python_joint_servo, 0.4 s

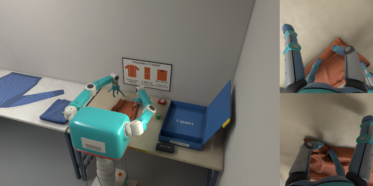R joints 76 21 -42 53 61 -94 -112, 617 -117 21, 7 10 -99, -87 50 -1, 21, tips 0 -17 123, 96 0 108, 0 17 123, -94 0 110. L joints 98 22 -78 33 -83 91 23, 633 136 95, 0 0 -100, 99 -13 0, 42, tips 0 28 123, 93 0 111, 0 -28 123, -96 0 108. Torso joints 341. Base. Camera -1098 -682 1456, 78 25 -58, 30 -95 -1
right.servo_j([1.319, 0.358, -0.741, 0.921, 1.063, -1.642, -1.955])
right.gripper.move(0.021)
right.move_thumb(0.000, -0.017, 0.123)
right.move_index(0.096, 0.000, 0.108)
right.move_middle(0.000, 0.017, 0.123)
right.move_ring(-0.094, 0.000, 0.110)
left.servo_j([1.707, 0.378, -1.367, 0.573, -1.456, 1.588, 0.403])
left.gripper.move(0.042)
left.move_thumb(0.000, 0.028, 0.123)
left.move_index(0.093, 0.000, 0.111)
left.move_middle(0.000, -0.028, 0.123)
left.move_ring(-0.096, 0.000, 0.108)
torso.move(0.341)
base.move(0.000, 0.000, 0.000)

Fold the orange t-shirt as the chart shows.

right.servo_j([1.369, 0.283, -0.751, 0.807, 1.052, -1.610, -1.968])
right.move_index(0.095, 0.000, 0.109)
right.move_ring(-0.097, 0.000, 0.108)
left.move_index(0.097, 0.000, 0.107)
